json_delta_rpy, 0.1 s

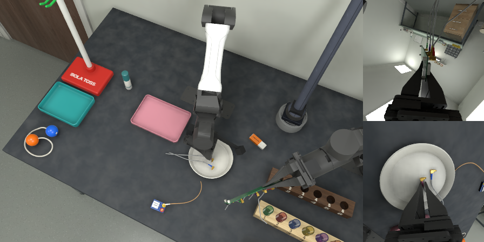R 261 -204 18, 28 1 -96, 96 6 28, 8. L 357 -25 264, 74 -64 -21, 62 77 -16, 4. Camera 625 -123 1048, -39 -20 -90, -44 90 -1

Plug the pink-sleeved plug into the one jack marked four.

{"right": {"position": {"x": 1.8, "y": 0.8, "z": 0.0}, "rotation": {"roll": 0.2, "pitch": -0.3, "yaw": 0.0}, "grip": 0.00}, "left": {"grip": 0.00}}
